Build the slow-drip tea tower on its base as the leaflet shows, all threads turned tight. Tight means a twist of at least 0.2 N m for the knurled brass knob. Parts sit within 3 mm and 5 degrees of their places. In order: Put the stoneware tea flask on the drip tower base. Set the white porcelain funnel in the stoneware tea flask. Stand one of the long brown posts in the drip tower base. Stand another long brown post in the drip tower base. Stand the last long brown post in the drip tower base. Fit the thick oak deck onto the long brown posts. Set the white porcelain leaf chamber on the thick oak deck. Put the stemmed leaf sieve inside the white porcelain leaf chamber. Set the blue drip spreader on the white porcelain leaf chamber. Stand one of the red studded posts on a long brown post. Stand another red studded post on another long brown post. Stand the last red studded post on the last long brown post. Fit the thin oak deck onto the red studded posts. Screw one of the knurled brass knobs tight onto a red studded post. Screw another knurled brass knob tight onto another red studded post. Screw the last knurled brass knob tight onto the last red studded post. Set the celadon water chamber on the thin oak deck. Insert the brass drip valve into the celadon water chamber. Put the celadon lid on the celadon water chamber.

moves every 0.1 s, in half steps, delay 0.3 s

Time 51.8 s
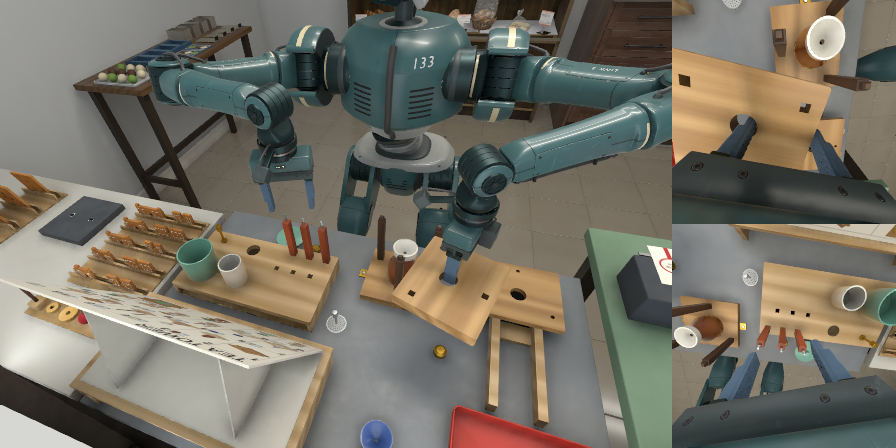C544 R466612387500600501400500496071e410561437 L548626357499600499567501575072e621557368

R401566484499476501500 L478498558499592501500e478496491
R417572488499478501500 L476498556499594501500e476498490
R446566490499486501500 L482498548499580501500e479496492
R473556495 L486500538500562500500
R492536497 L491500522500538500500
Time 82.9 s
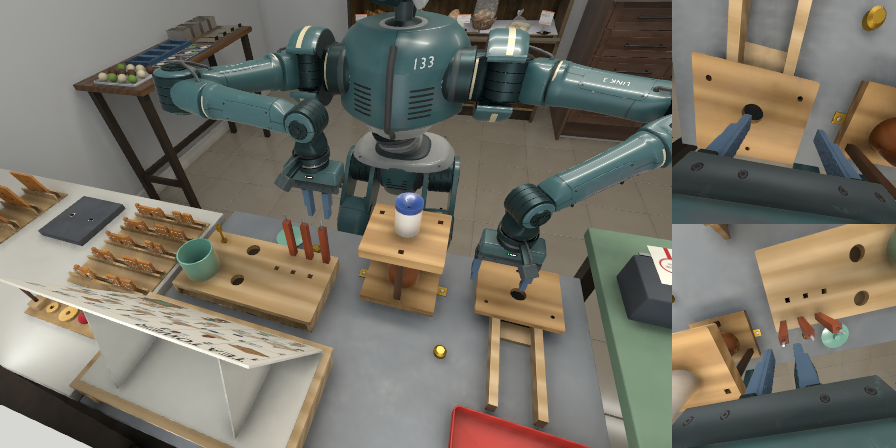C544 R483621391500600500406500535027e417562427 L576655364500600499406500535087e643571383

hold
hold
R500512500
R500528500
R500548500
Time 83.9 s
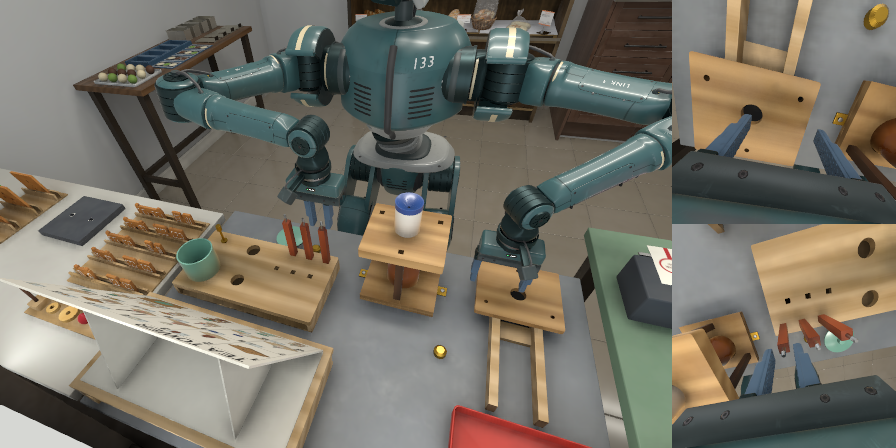C544 R483630391499600500406499535027e417567426 L576655364500600499406500535087e643572383

hold
R500502500
hold
R500500500500500500480
hold
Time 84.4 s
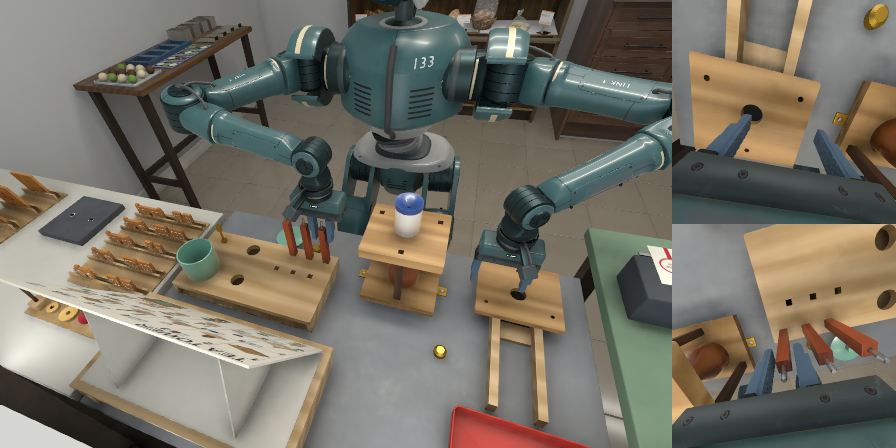C544 R483639391500600500406500535027e417571425 L576655364500600499406500535087e643572383

hold
hold
hold
hold
R500486500
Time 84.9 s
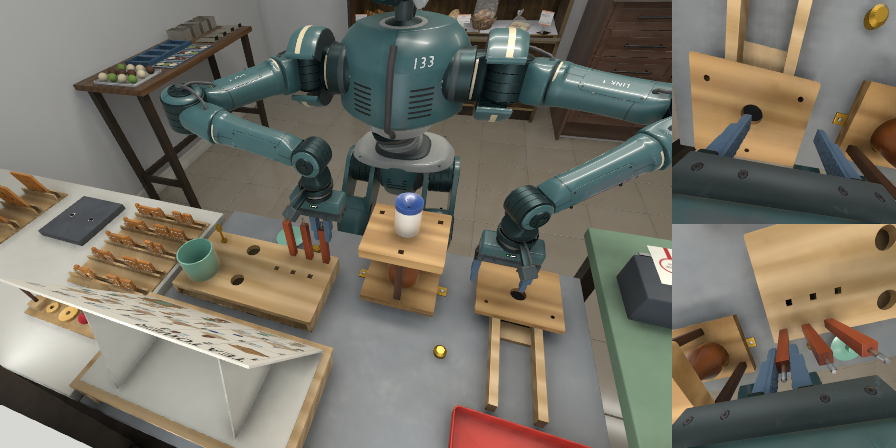C544 R483639391500600500406500535015e417571425 L576655364500600499406500535087e643572383

R501466501
R511440500
R524420496e512454489
R545404495e533442471
R564396494
R575396492
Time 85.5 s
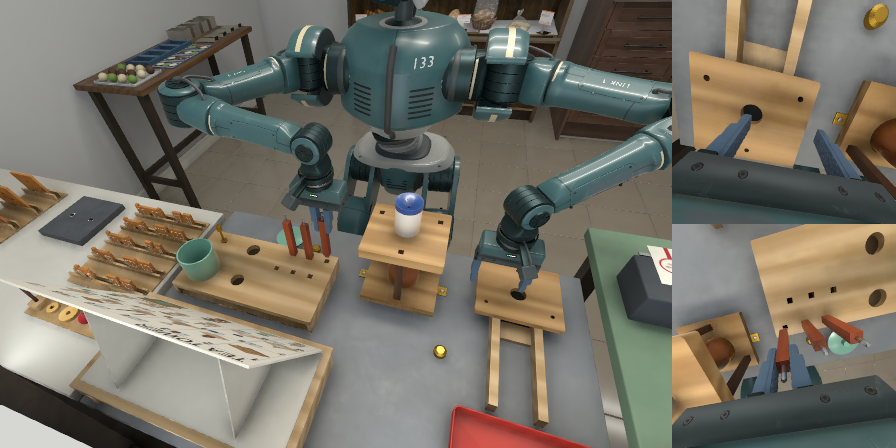C544 R485630391500600500406500535015e417568425 L576655364500600499406500535087e643572383

R578396492
R577396493
R575396492
R572404492
R571416493
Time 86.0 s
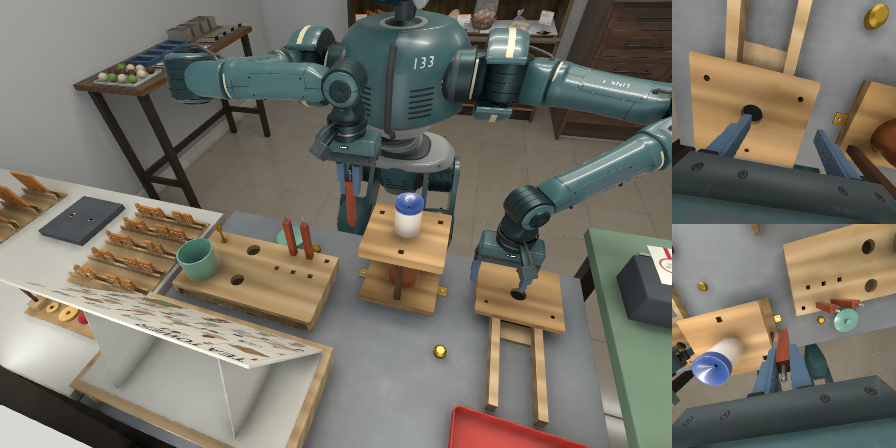C544 R502602389499600500406499535015e430553416 L576655364500600499406500535087e643572383

R574444493
R581470492
R591490491
R595500489
R578512492
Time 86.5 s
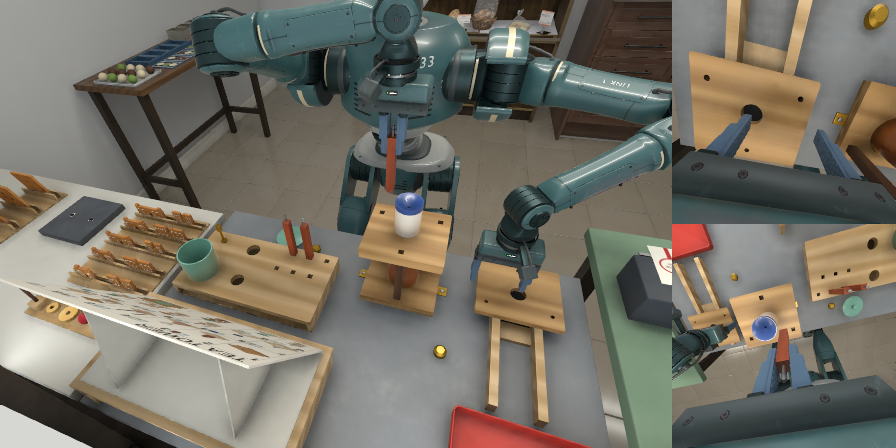C544 R522581388499600501406499535015e449539409 L576655364500600499406500535087e643572383

R554524495
R535550497
R528572495
R524574496
R520562498
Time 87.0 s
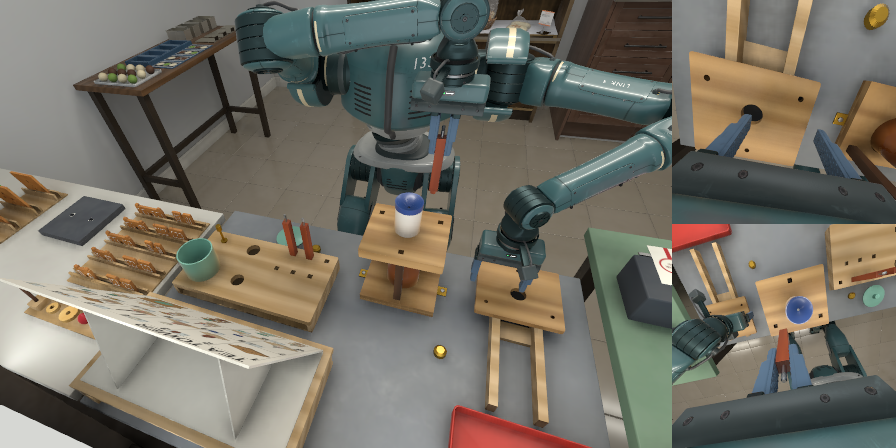C544 R542584386499600500406499535015e469538405 L576655364500600499406500535087e643572383

R511540500
R506522500
R503510500
R501506499
R500502500
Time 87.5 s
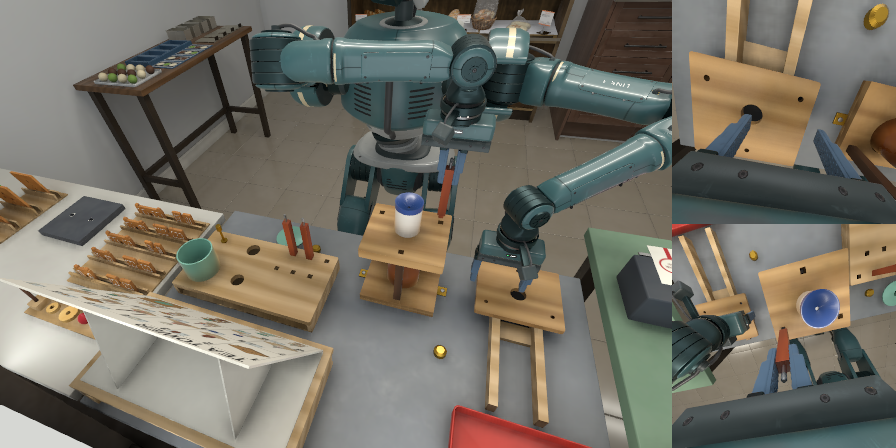C544 R547600386499600500406499535015e473544401 L576655364500600499406500535087e643572383

hold
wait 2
R500506500
R500512500500498500500
R500518500
R500522500
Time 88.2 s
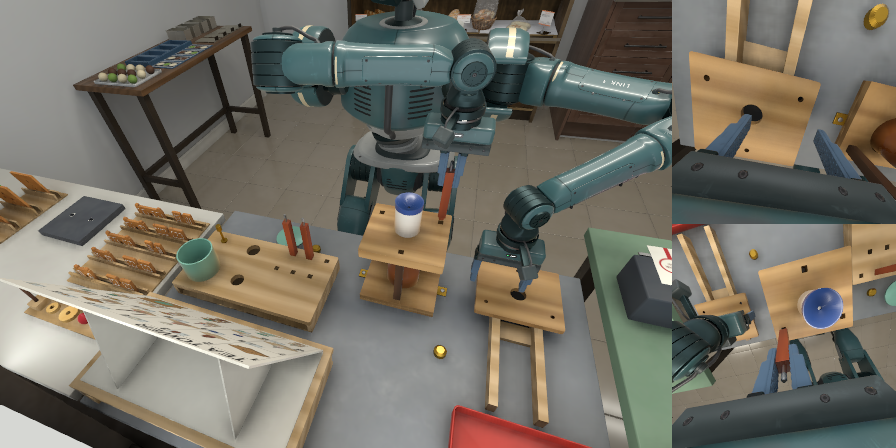C544 R547601386500600500406499535015e474545401 L576655364500600499406500535087e643572383

R500520500
R500514500
R500508500
hold
R500504500
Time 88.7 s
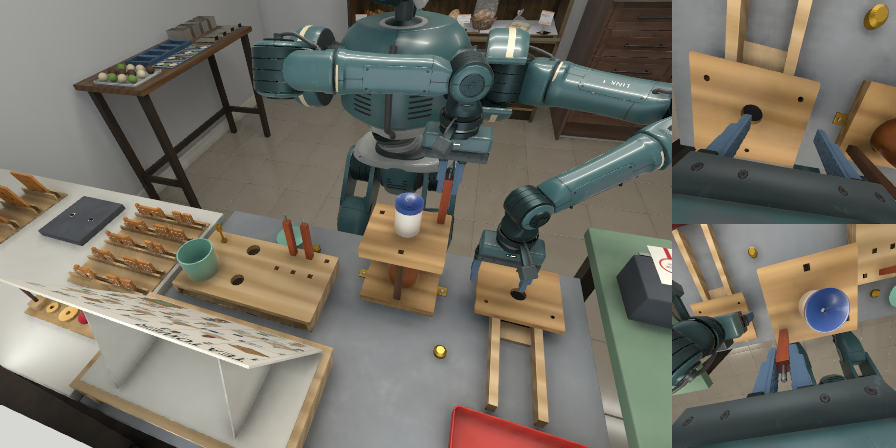C544 R547605386500600500406499534015e474547400 L576655364500600499406500535087e643572383

hold
R500504500500500500512
hold
hold
hold
R500496500
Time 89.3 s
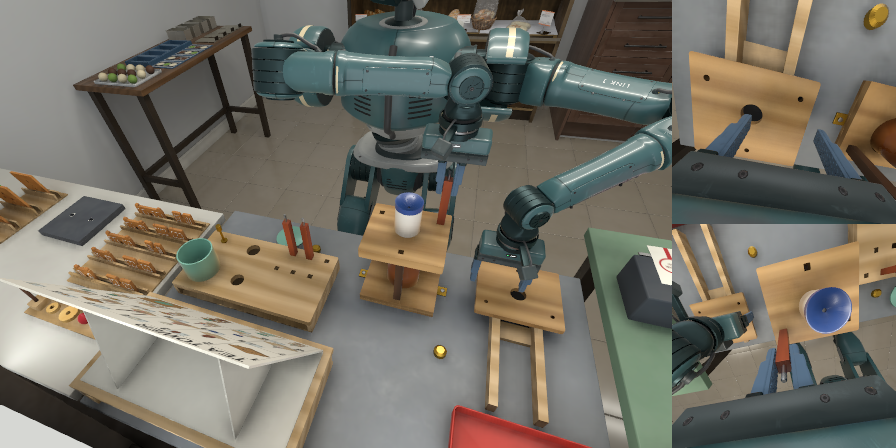C544 R547606386500600500406500534022e474547400 L576655364500600499406500535087e643572383

R500484500
R500468500
R500446500
R500430500
R496436501
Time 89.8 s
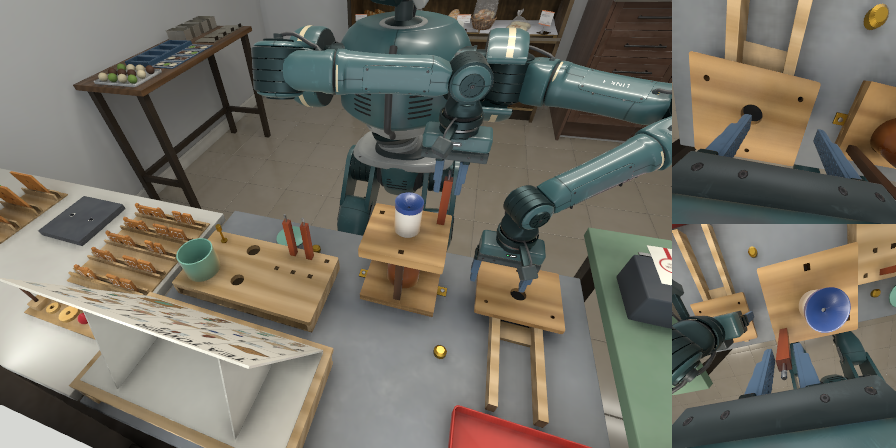C544 R548604386500600500406500534027e474547400 L576655364500600499406500535087e643572383

R489456503
R467480504
R442498506
R413518511
R395532515
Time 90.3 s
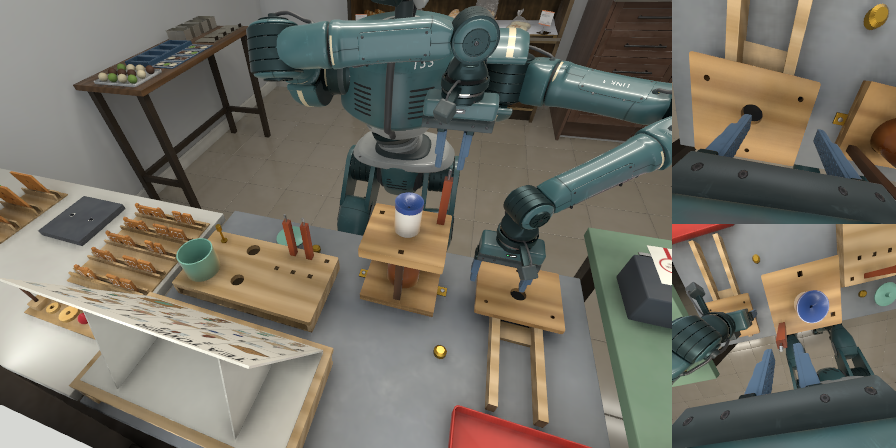C544 R546590386500600500406500534027e473541403 L576655364500600499406500535087e643572383

R388546516
R385552516
R387556515
R387556515501502501500
R388556516
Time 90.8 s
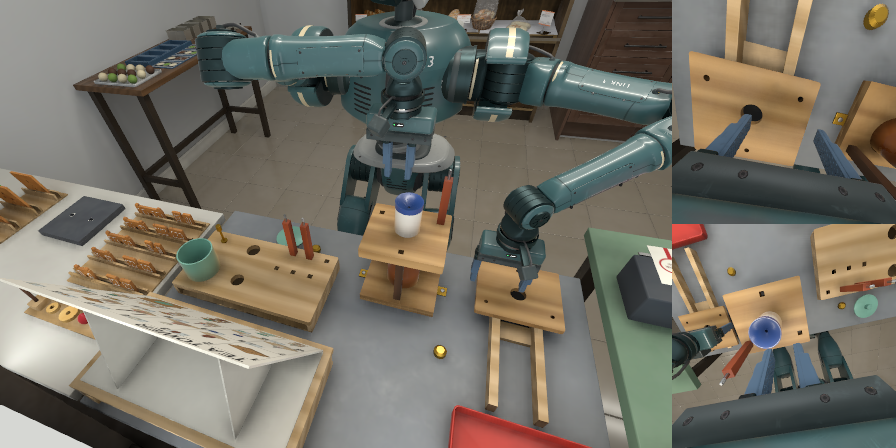C544 R521597389500600500406500534027e450544407 L576655364500600499406500535087e643572383

R388554516
R391552516
R398550515
R419540511
R443528507
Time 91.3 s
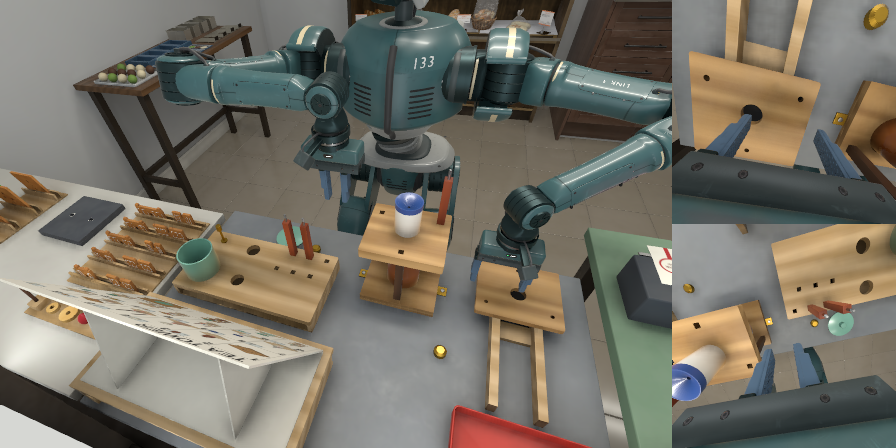C544 R490612393500600500406500535027e423555421 L576655364500600499406500535087e644572383

R466516505
R480510502
R490504501
R496502498
hold
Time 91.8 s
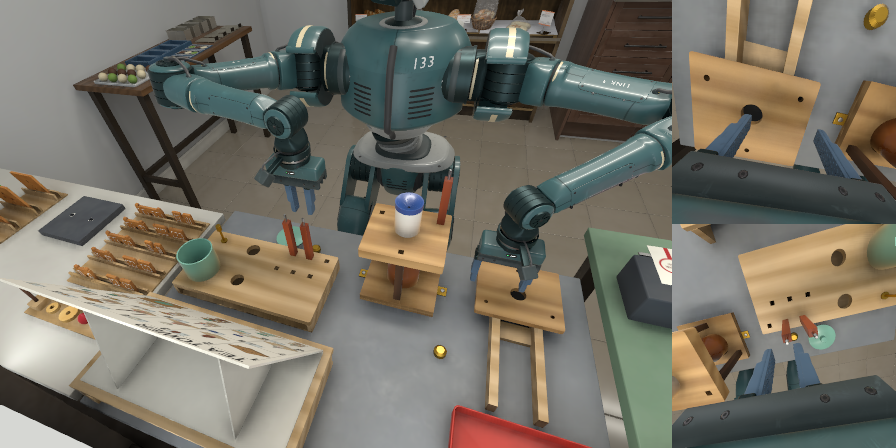C544 R473620395500600500406500535027e411562436 L576655364500600499406500535087e644572383

R500500500
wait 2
R500512500e500498500
R500528500
R500546500
R500560500
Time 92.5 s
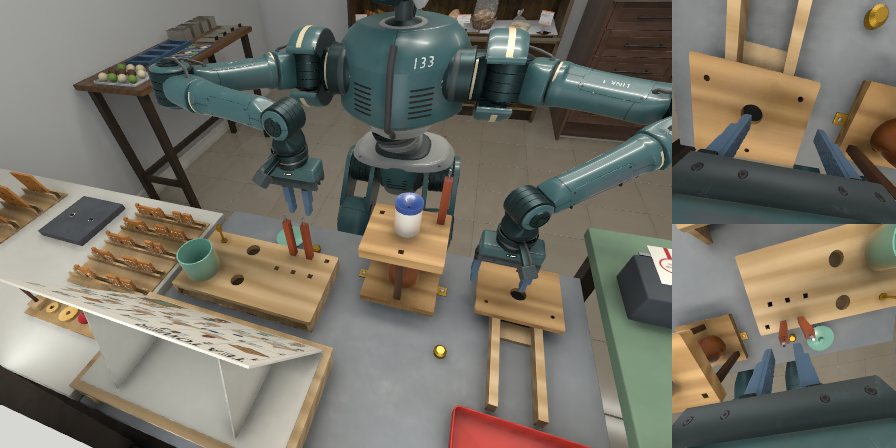C544 R472621395499600500406499535027e410563437 L576655364500600499406500535087e643572383

R500562500
R500556500
R500538500
R500522500
hold
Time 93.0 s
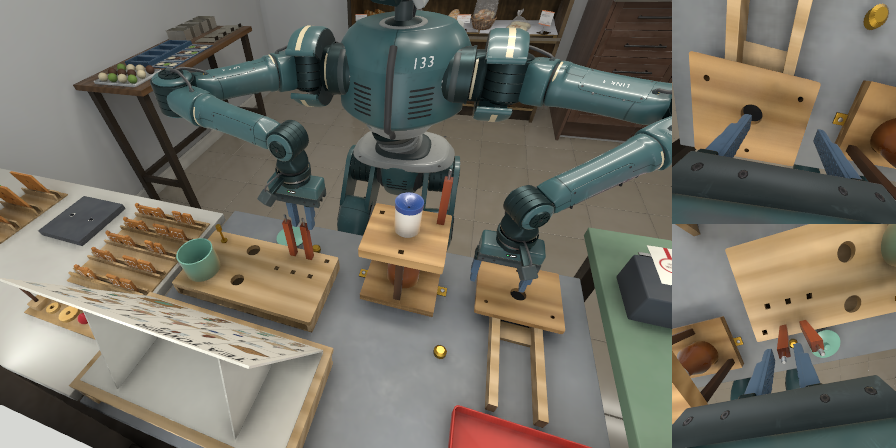C544 R472633395500600500406499535027e410568436 L576655364500600499406500535087e643572383

hold
R500500500
R500500500500500500480
hold
hold
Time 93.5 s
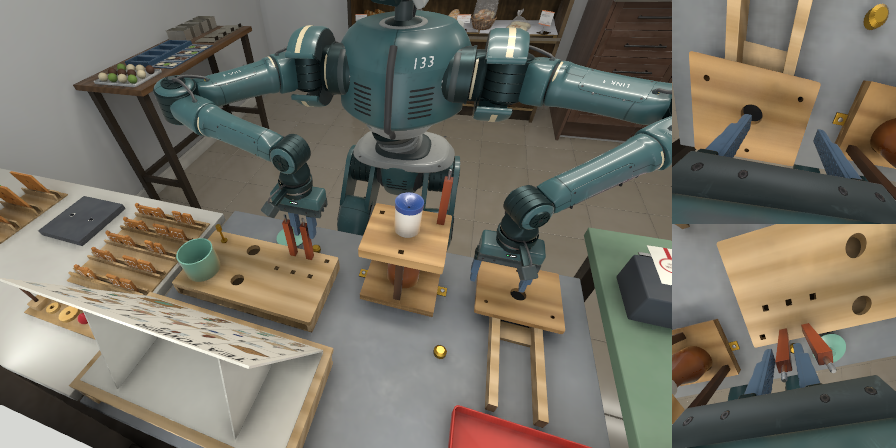C544 R472639395499600500406499535027e410571435 L576655364500600499406500535087e643572383

hold
hold
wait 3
R500488500
R500472500
R507450496
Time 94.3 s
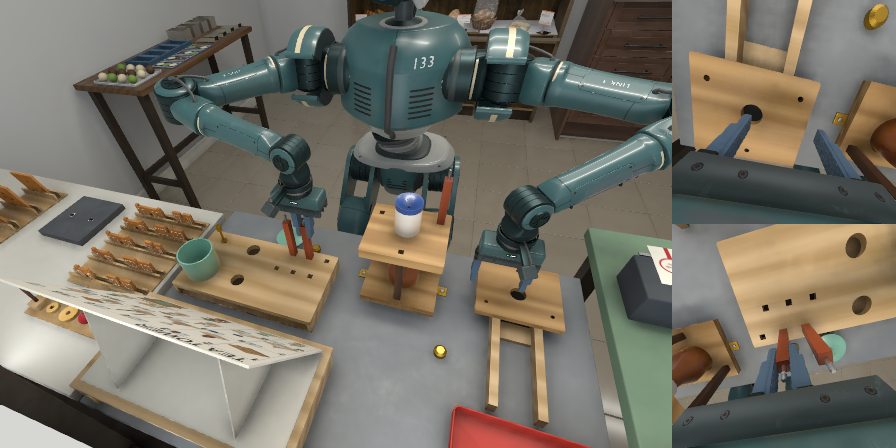C544 R472639395499600500406499535015e410571435 L576655364500600499406500535087e643572383

R519434490e512460486
R542422477
R560416465
R570418458
R574420456
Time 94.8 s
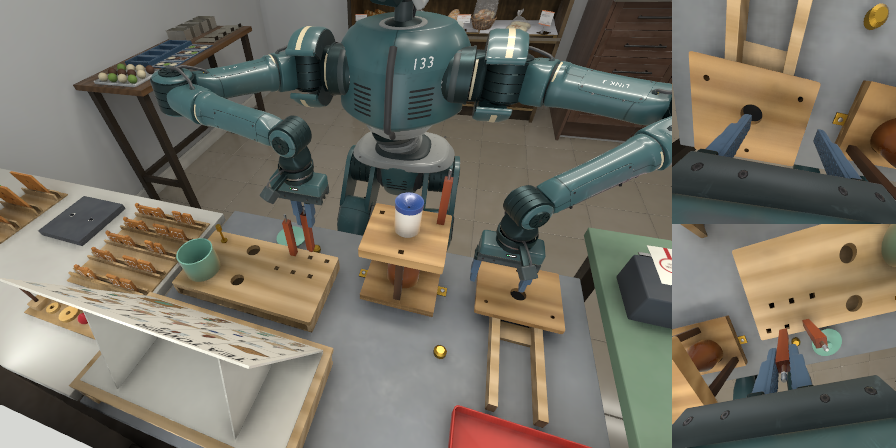C544 R475627393499600500406499535015e411566434 L576655364500600499406500535087e643572383

R577424456
R582430452
R589450448
R595470445
R592486448
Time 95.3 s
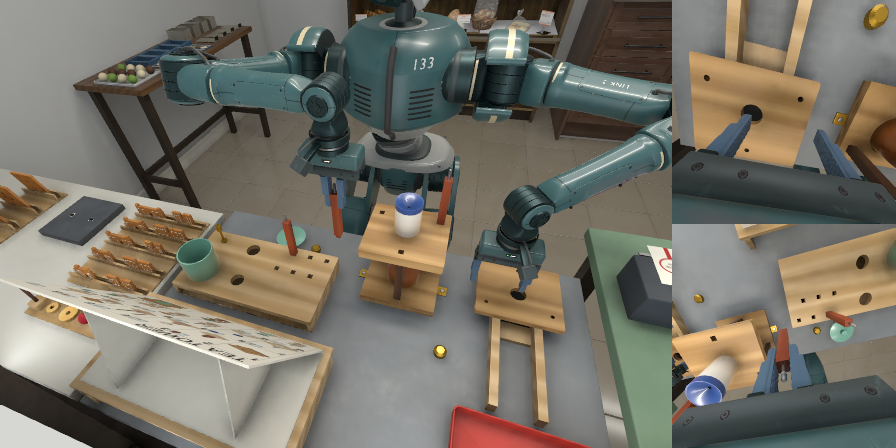C544 R495606382499600501406499535015e426554419 L576655364500600499406500535087e644572383

R583496451
R563500462
R543502473
R524502485
R513504493
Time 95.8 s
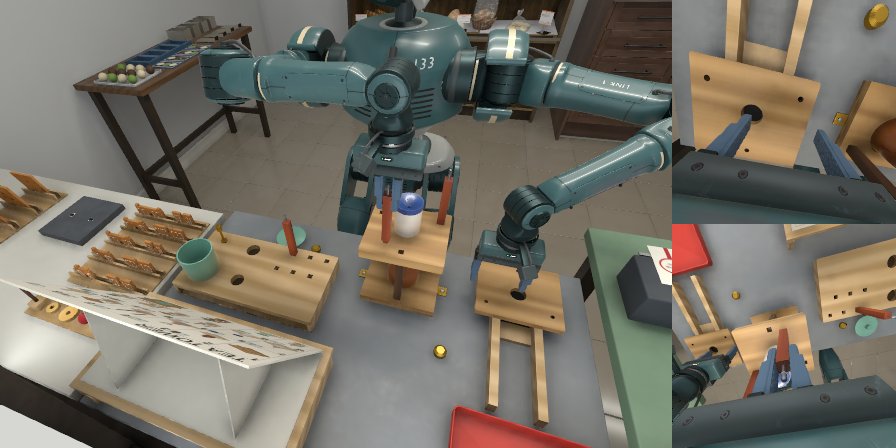C544 R518600369499600501406499535015e450550405 L576655364500600499406500535087e644572383

R504504496
R500504497
hold
hold
R500500500
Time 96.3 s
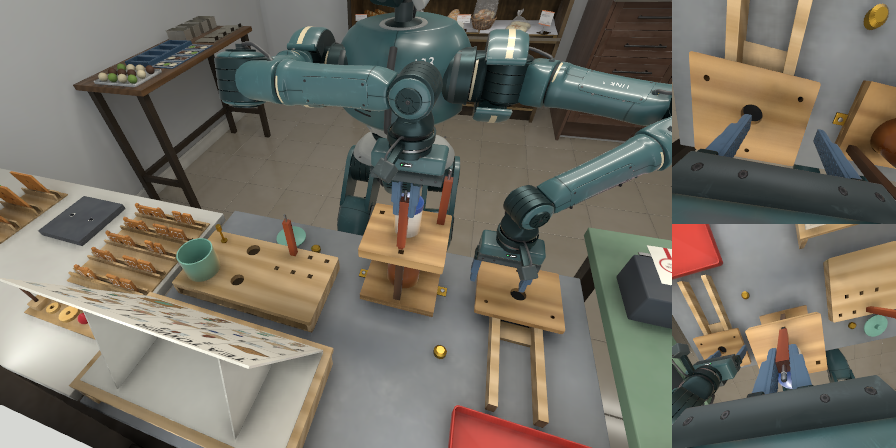C544 R523600367500600501406499535015e457550402 L576655364500600499406500535087e644572383

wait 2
R501506501
R501512501
R500518500500498500500
R500522500
R500520500
R500514500
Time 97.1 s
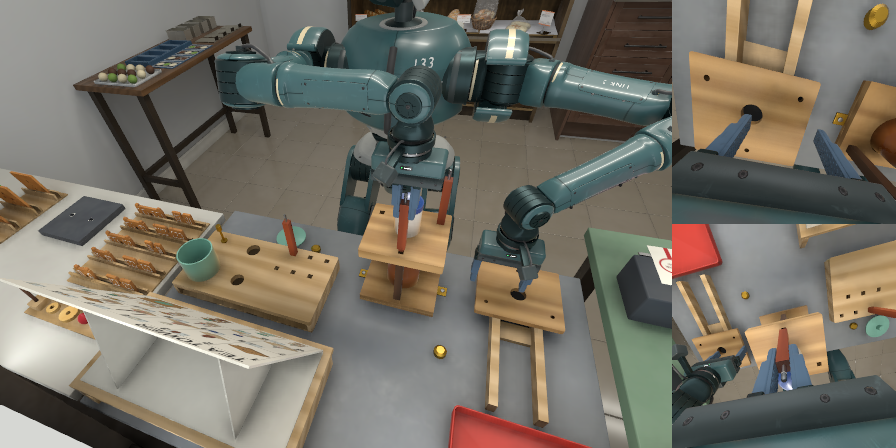C544 R524602367500600500406500535015e457551402 L576655364500600499406500535087e644572383

R500508500
hold
hold
R500504500500500500512
hold
hold
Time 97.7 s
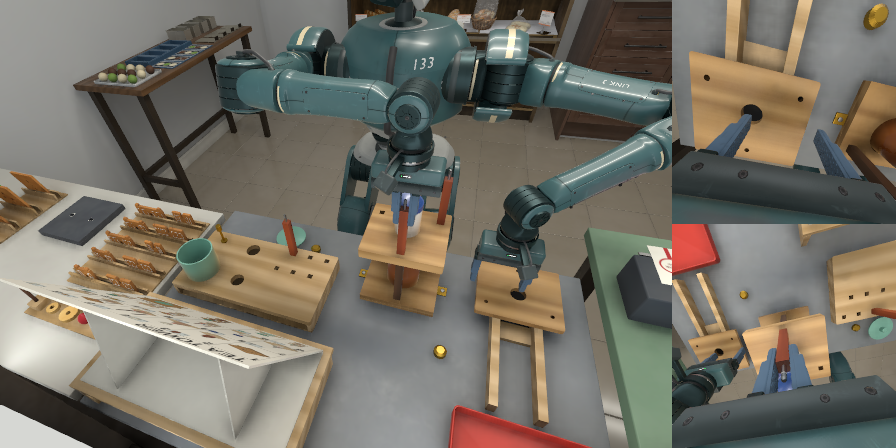C544 R524606367500600500406500534015e457553401 L576655364500600499406500535087e644572383

hold
R500490500
R500476500
R500454500
R500432500
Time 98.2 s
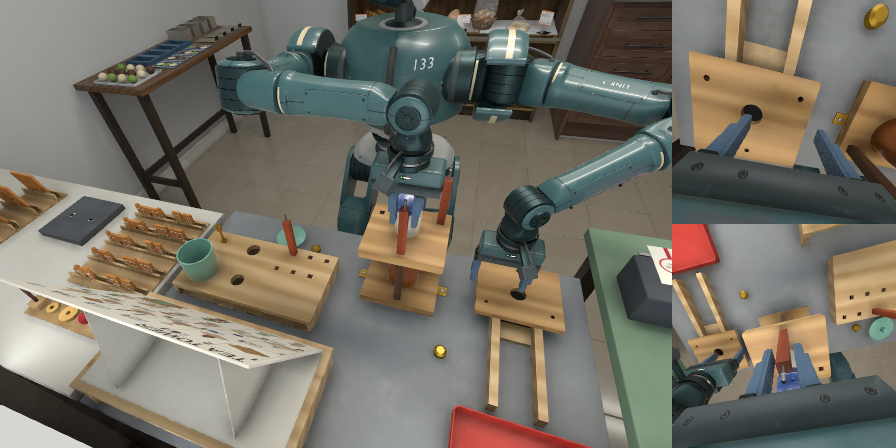C544 R524606367500600500406500534027e457553401 L576655364500600499406500535087e644572383

R491426505
R476438512
R453468523
R428502538
R411530549
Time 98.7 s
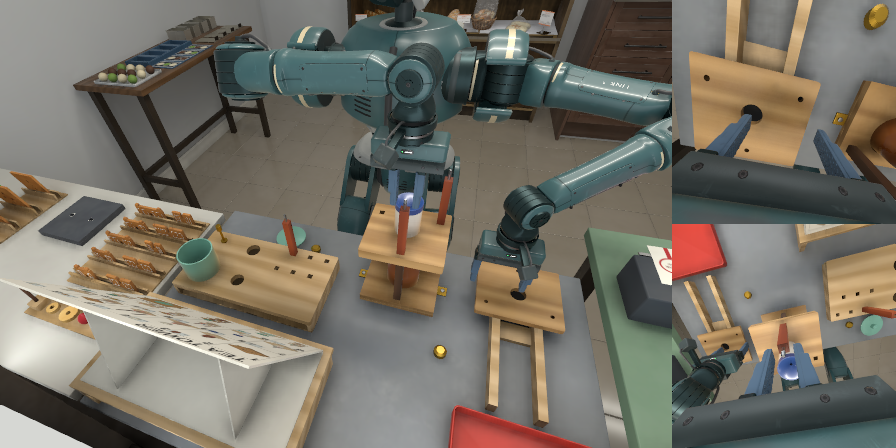C544 R523593367500600500406500534027e457547403 L576655364500600499406500535087e644572383

R403550552500502500500
R401560553e401528556
R401562553
R403562555
R401562553
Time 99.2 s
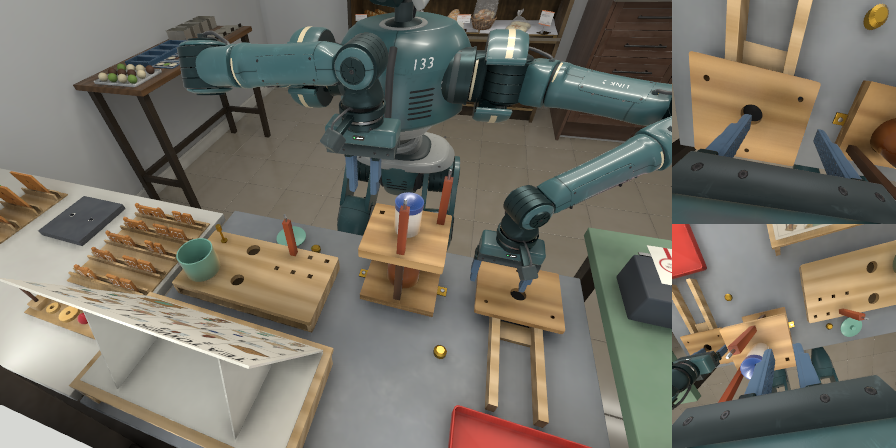C544 R504595377500600500406500535027e437548412 L576655364500600499406500535087e644572383

R404560553
R410558550
R421550542
R440538533
R460524522
